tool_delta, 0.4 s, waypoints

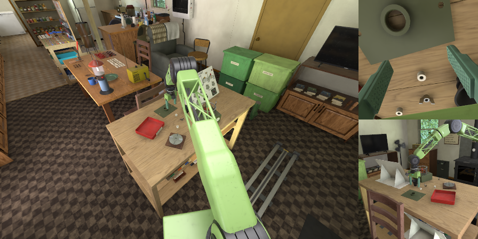R -73 819 1067, 0 100 1, 70 0 71, 84. Base. Head -8 43. Camera 892, 0 68 73, 100 0 0

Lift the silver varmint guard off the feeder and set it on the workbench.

R382552438500499515500 B500500500 E499500
